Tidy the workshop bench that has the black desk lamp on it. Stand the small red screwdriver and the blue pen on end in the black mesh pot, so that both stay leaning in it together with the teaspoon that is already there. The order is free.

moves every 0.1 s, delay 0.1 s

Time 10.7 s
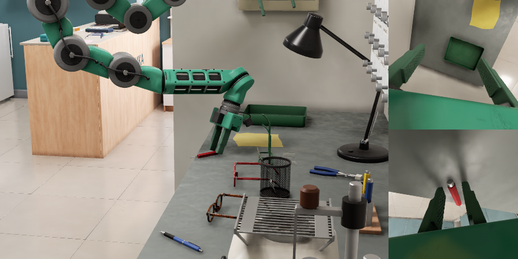C515 R514657725468593481552500415032e443583715 L577548824522592469405527513104e479531830

R500504500
hold
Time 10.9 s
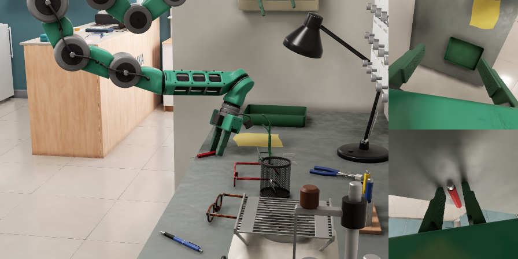C515 R514658724468592480552500415031e444584715 L577549824522592469405527513104e479531830

R499502501500500500471
hold
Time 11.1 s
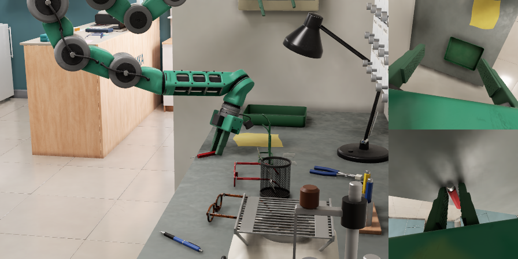C515 R514659725468593481552500415016e444584715 L577548824522592469405527513104e479531830

hold
hold
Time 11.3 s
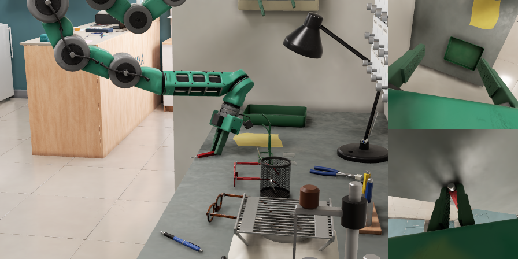C515 R514659725468593480552500415014e444584715 L577548824522592469405527513104e479531830

hold
hold
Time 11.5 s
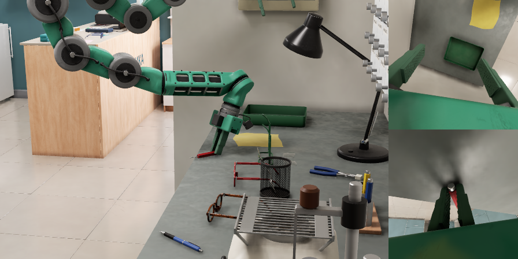C515 R514659725468593480552500415013e444584715 L577548824522592469405527513104e479531830

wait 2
R501494500501500498500
R501486500503500495500
R501475500506500491500
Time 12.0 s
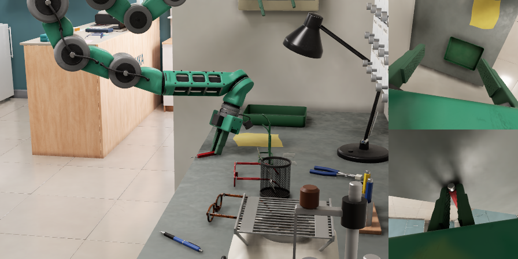C515 R514658725468593481552500415013e443584715 L577548824522592469405527513104e479531830

R500468500508500488500
R500463500510500485500
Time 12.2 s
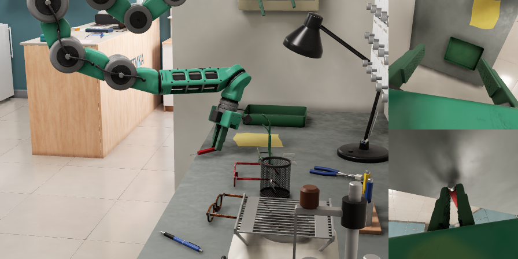C515 R514654725474595484552500415013e439586714 L577548824522592468405527513104e479531830

R500463499510500484500
R504457493510499484500
